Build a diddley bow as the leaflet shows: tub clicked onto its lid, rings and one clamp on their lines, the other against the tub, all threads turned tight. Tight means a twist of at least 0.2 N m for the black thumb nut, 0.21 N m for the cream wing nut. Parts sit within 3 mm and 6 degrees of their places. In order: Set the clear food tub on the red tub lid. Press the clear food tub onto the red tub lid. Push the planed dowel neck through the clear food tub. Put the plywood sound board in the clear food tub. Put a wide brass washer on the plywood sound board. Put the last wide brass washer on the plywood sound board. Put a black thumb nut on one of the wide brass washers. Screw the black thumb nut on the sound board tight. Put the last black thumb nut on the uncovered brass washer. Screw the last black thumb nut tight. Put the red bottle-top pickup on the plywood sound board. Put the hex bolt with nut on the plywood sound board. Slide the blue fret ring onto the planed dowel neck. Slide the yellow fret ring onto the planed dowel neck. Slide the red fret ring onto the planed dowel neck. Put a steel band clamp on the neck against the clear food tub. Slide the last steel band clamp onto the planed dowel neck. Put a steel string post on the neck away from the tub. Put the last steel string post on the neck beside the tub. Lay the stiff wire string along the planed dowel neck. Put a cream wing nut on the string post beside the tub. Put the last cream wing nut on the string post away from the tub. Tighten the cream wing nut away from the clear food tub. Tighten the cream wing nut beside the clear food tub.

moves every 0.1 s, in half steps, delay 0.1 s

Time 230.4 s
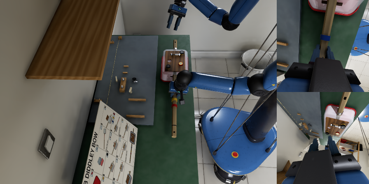C554 R532733534467574442588547509037e610714520 L531776445486595528598517490023e615711407

R460498468517434542500
R462498467519434542500
R465498469519432542500
R465500469515432542500
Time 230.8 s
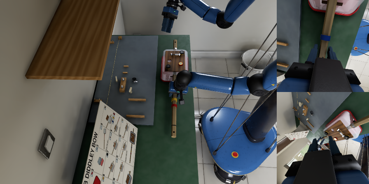C554 R523732526474573437553565554040e603712522 L530776445486595528598517490043e615711407

R463500469513434545500
R463498469511434545500
R465498469511432543503 L502494500
R465498469507432543500 L505474493
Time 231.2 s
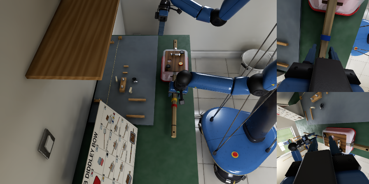C554 R514732519485573433488566574040e591706523 L530776445486595528598517490044e615711407

R465498469505432544500 L507452483
R465498469503430544500 L507442465500500502500
R465498469501430544500 L506440446
R465498471497430543500 L504438424501498504500
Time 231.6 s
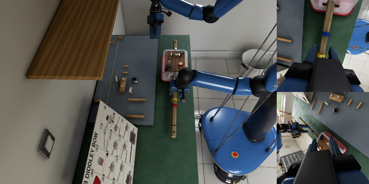C554 R507732513496572431438553558043e582701523 L531767441485595528598518490044e618712405

R467500471495430543500 L500434407499498506500
R465498469495434547500 L501434401499498508500
R463498471494440550500 L501434401499498508500
R468500475495448545500 L502436398499496506500
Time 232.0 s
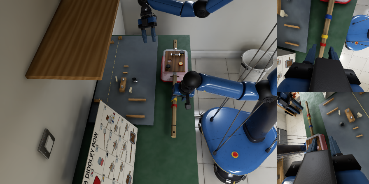C554 R498732505510570430403522508043e567690523 L532751419480594527597523492044e622714398

R475500482496460537500 L502436398499496506500
R486500490497478521500 L501434401497498509500
L501434401497498509500
L501434401499498506500
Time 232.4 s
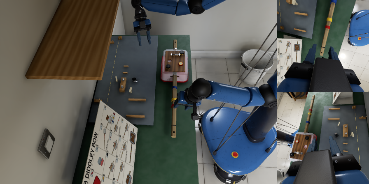C554 R493732502512571430401500484043e564686522 L532739400474593526596528493044e621714394

L501436405499498506500
L501446419499498506500
L501458439499498504500
L499478468
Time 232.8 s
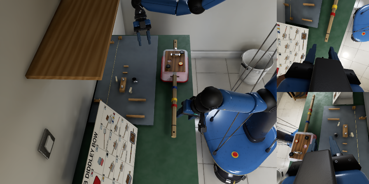C554 R493732502512571430401500484043e564686522 L533725379469592525594534495044e616712386

L498494490
hold
hold
hold
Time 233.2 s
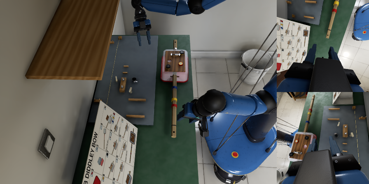C554 R493732502511571430401500484043e564686522 L532722375468591525594534495044e615711384

hold
B502501500
B507505500
L500500500 B513510500
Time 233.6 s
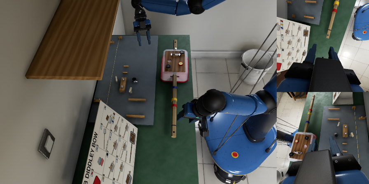C554 R493732502511571430401500484043e563686522 L532722375468592525594534495044e614711384

R497502496500500500500 B520516500
B524519500
B527521500
B527521500
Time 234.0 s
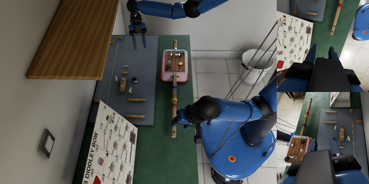C554 R485732493511571430401500484043e557686514 L524722366468592525594534495044e608711377

B526520500
B522517499
B517513499
B511508500
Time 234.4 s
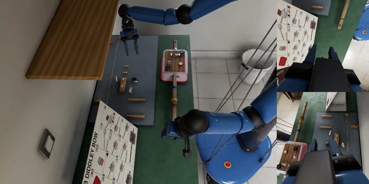C554 R475732483511571430401500484043e547686504 L514723356468592525594534495044e598711366

B504503501
hold
hold
hold
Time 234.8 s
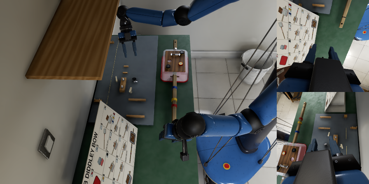C554 R474732481511571430401500484043e545686501 L513722354468592525594534495044e595711364

hold
hold
hold
hold
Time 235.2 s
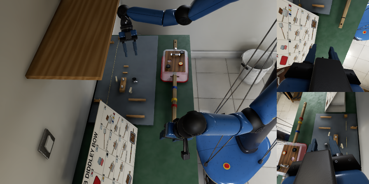C554 R474732481511571430401500484043e545686501 L513722354468592525594534495044e595711364

hold
hold
hold
R500506500e500506500 L500506500e500506500
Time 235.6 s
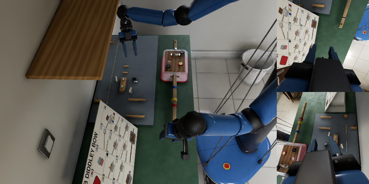C554 R474732481511571430401500484043e545686501 L513722355468592525594534495044e595711364

R500518498e500518500 L500518498e500518500
R500530498e500532500 L500532500e500532500
R500540500e500540500 L500540500e500540500
R500550502e500542500 L500548500e502544502
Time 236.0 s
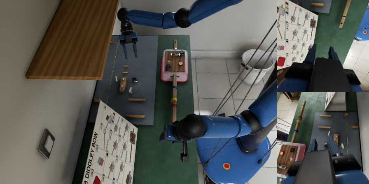C554 R474737481511571430401500484043e545690501 L513728354468592525594534495044e596714364

R500550502e498540500 L500550500e504544501
R500544500e500540500 L500544500e502542502
R500538500e500540500 L502540500e500540500
R500538500e500540500 L502540500e500540500
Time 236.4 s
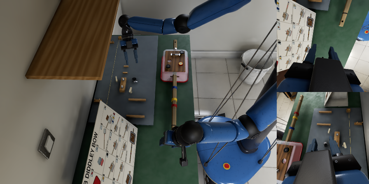C554 R474749481511571430401500484043e544701501 L513739354468592525594534495044e596726364

R500540500e500540500 L500540500e500540500
R500540500e500540500 L500540500e500540500
R500538500e500540500 L500538500e500540500
R500538500e500540500 L502536502e500540500
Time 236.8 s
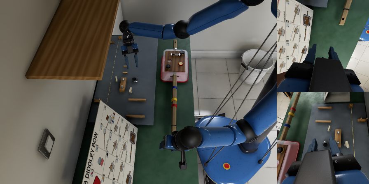C554 R474758481511571430401500484043e544710501 L513749354468592525594534495044e596735364

R502538500e500542500 L502538500e500540500
R502538500e500542500 L500540500e500540500
R500538500e500540500 L500538500e498540500
R500538500e500540500 L500536500e498540500
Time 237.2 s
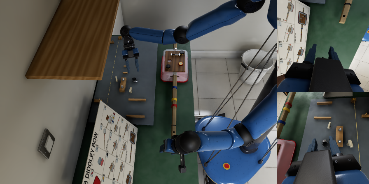C554 R474767481511571430401500484043e544719501 L513757354468592525594534495044e596744364

R500532500e500540500 L500532500e496538499
R500522500e502536500 L500522500e496532499
hold
hold
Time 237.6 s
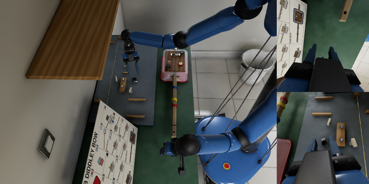C554 R474772481511571430401500484043e545726501 L513762354468592525594534495044e595751364

hold
hold
hold
R499520496500494500500
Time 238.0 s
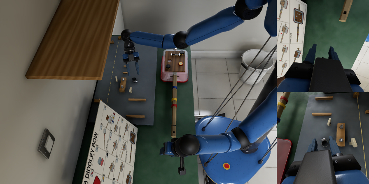C554 R474772481511571430401500484043e545726501 L513762354468592525594534495044e595750364

R499538494500490500497
R499538496500492500500
R500530498500494500500
R500522498
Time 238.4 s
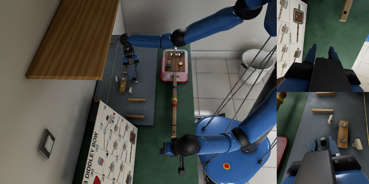C554 R474779480515570431402500478040e541722501 L513762354468592525594534495044e595750364

R500518500
R502512500502500500500
hold
hold
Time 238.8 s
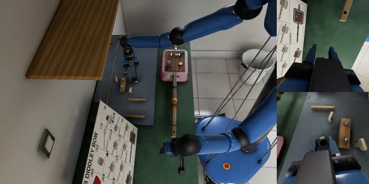C554 R474782480516571431403500477040e539719502 L513762354468592525594534495044e595750364

R500500500500500500485
hold
hold
hold
R502498500
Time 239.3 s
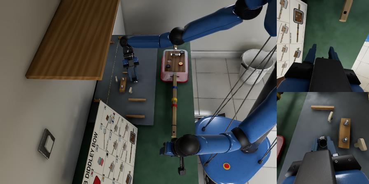C554 R474782480516571431403500477029e539719501 L513762354468592525594534495044e595750364

R500486500
R500472500
R500466500
R502468500
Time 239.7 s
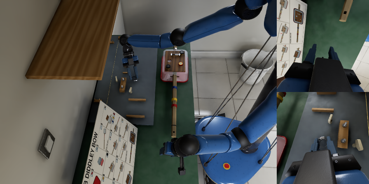C554 R474777480516571431403500477029e541721501 L513762354468592525594534495044e595750364

R500478500
hold
hold
hold
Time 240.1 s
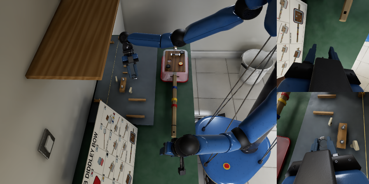C554 R474775480516571431403500477029e541722501 L513762354468592525594534495044e595750364

R505470491501506496500
R509440480502514489500
R513434468502528488500 L502500500
R516438457500542488500
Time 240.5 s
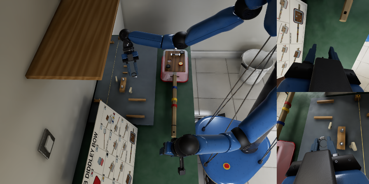C554 R475766477514571431401505485029e543725500 L513762354468592525594534495044e595750364

R522448448497550482500
R532470432496552464500
R540490421498550448500
R542498417501548441500
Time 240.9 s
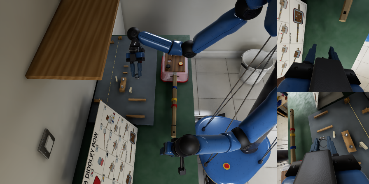C554 R481757464502570428406526522029e554737494 L513762354468592525594534495044e595751364

R542500417503548439500
R543500416504550439500
R544500418507552442500
R542500418507554444500
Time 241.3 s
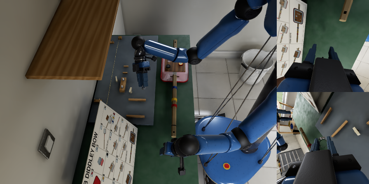C554 R491758443507570429447563557029e562743484 L513762354468592525594534495044e595751364

R540498419506556446500
R540498419504558449500
R540500417502558449500
R540500417502558449500
